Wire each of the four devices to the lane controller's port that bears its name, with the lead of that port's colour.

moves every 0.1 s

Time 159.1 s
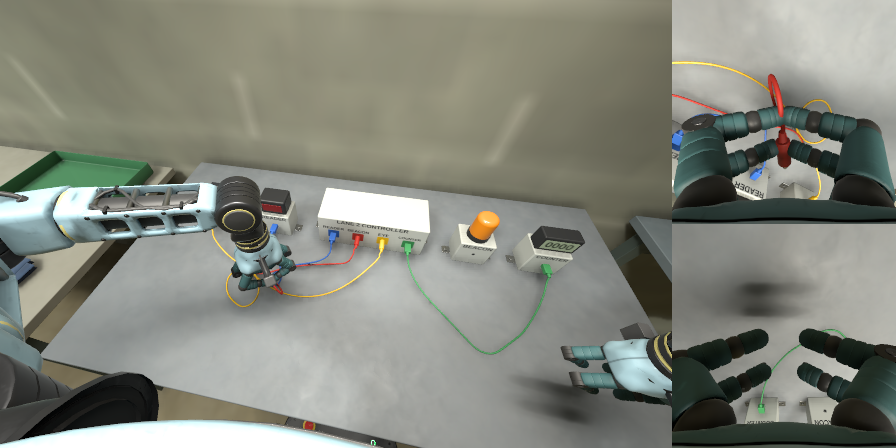C551 R610627267500600500402500520024t519480609i519520609m481520609r481480609e626547196 L471630315501600496409499458000t519504607i519495607m481488608r481510607e396561291 E512550

L593515507500537499500
L591523511500537499500
L585531515500534499500e584519536
L568537519500525499500e572518523
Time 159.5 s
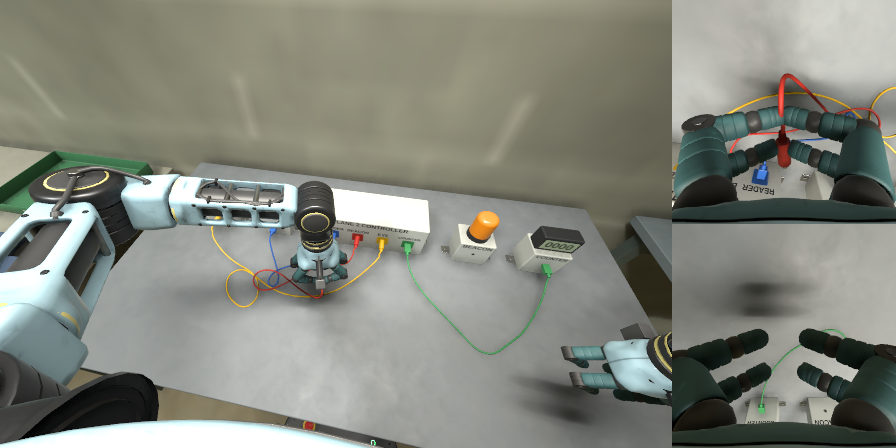C551 R610627267500600500402500520024t519480609i519520609m481520609r481480609e625547196 L497637319499600495400499494000t519504607i519495607m481488608r481510607e420567308 E512550

L549537521501515498500
L528529516
hold
hold
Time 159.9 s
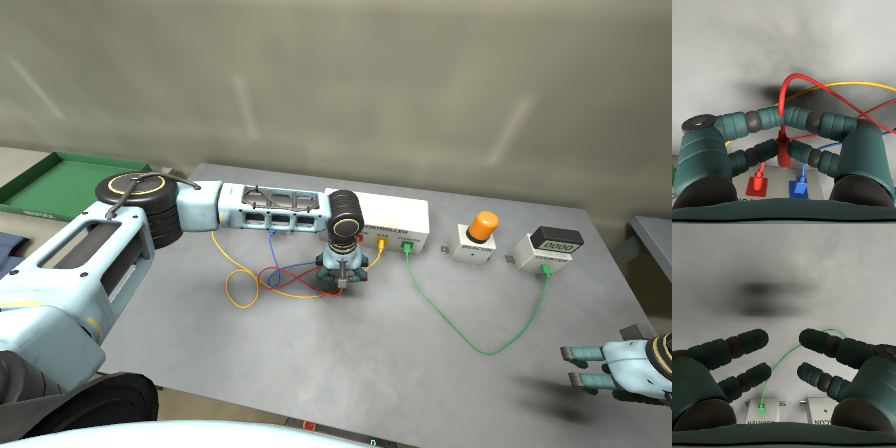C551 R610628267500600500402500520024t519480609i519520609m481520609r481480609e625547196 L507646324500600495400500503000t519504607i519495607m481488608r481510607e434572311 E512550

hold
hold
hold
hold
hold
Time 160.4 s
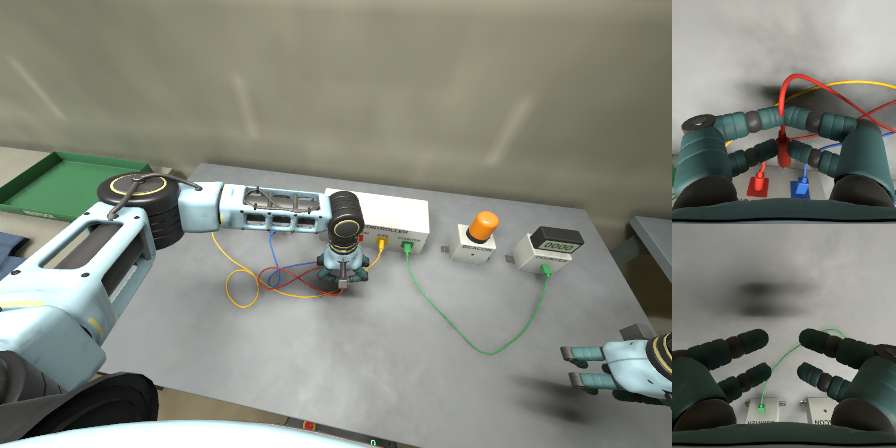C551 R610628267500600500402500520024t519480609i519520609m481520609r481480609e625547196 L507646324500600496400500503000t519504607i519495607m481488608r481510607e434572311 E512550

L498500500
hold
L498500500
hold
L498499499
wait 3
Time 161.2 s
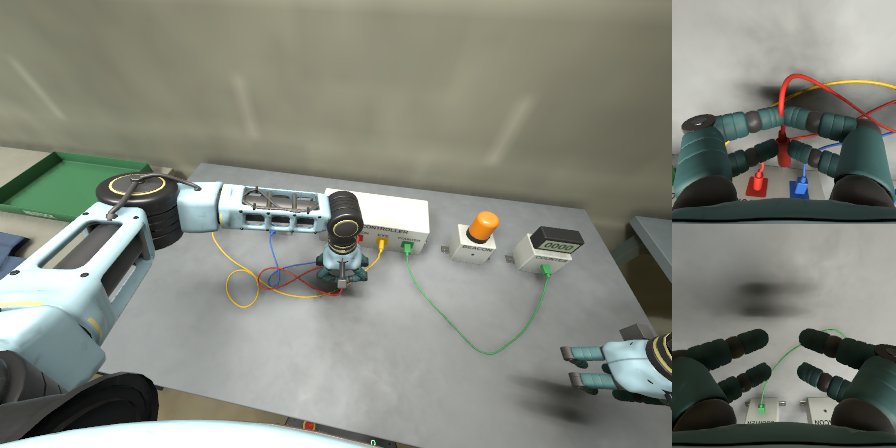C551 R610628267500600500402500520024t519480609i519520609m481520609r481480609e625547196 L507646324500600496400500503000t519504607i519495607m481488608r481510607e434572311 E512550

hold
B500497498
B501490494
B503478488
B504466481
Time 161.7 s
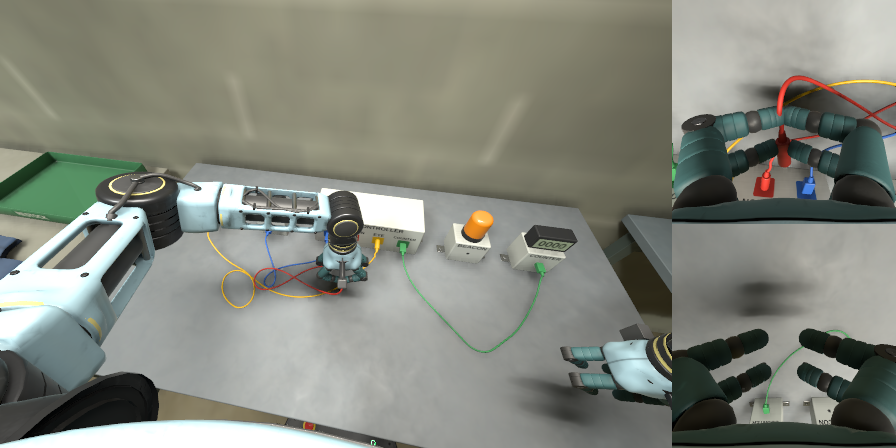C551 R610627267500600500402500520024t519480609i519520609m481520609r481480609e628547195 L508646324501600496400501503000t519504607i519495607m481488608r481510607e438572311 E512550

B505456475
B506449470
B506443467
B506440466
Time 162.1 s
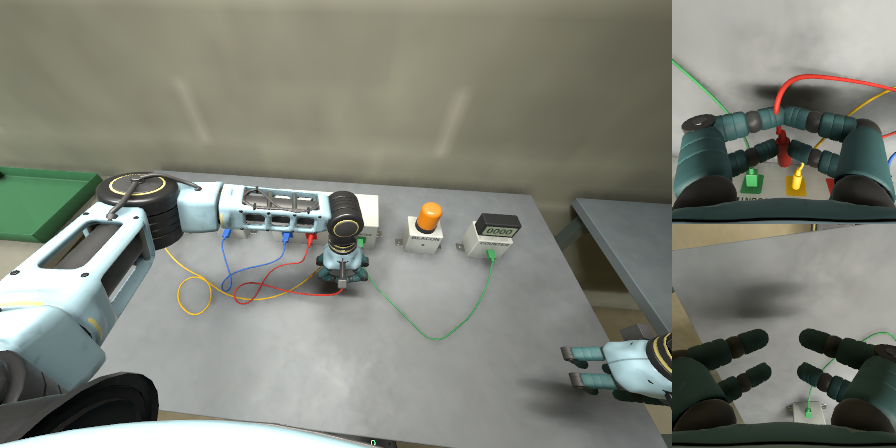C551 R610628267500600500402500520024t519480609i519520609m481520609r481480609e628547194 L507646324500600496400501503000t519504607i519495607m481488608r481510607e438572311 E512550

B506441466
L499499499 B506444468
B506449470
B505456475
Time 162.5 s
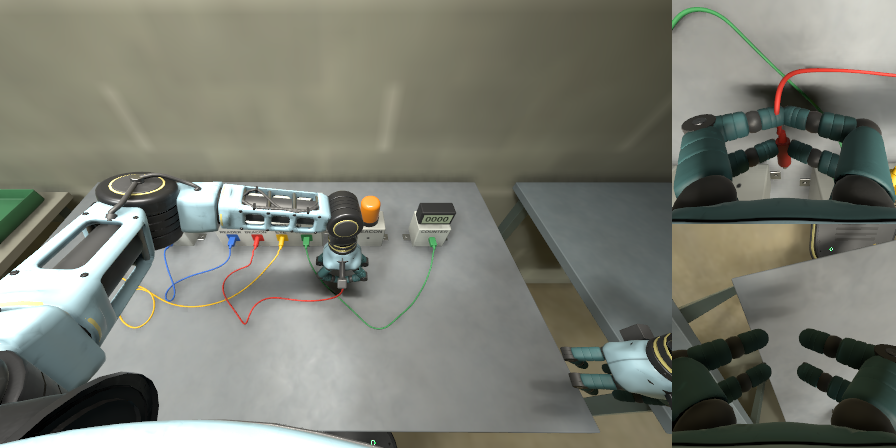C551 R609628267500600500402500520024t519480609i519520609m481520609r481480609e624547196 L506646324500600496400500503000t519504607i519495607m481488608r481510607e433572311 E512550

B504466480
B502477487
B501489493
hold
